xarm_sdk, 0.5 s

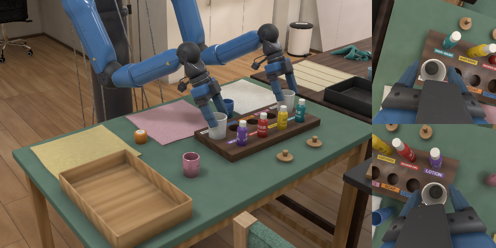R 559 36 852, 42 21 -88, 45 -89 0, 73. L 559 355 851, 47 5 -88, 11 -99 0, 74. Base. Camera 1490 -761 1458, -72 52 -46, 59 81 -1
right.set_servo_cartesian([559.0, 35.7, 851.8, 179.9, -28.3, 26.7])
right.set_gripper_position(665)
left.set_servo_cartesian([559.1, 354.7, 851.4, 179.9, -28.2, 6.7])
left.set_gripper_position(673)
base.move(0.0, 0.0, 0.0)

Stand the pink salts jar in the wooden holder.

right.set_servo_cartesian([543.9, 16.7, 901.8, 179.9, -28.3, 26.2])
left.set_servo_cartesian([530.0, 363.3, 893.0, 179.9, -27.6, 6.9])
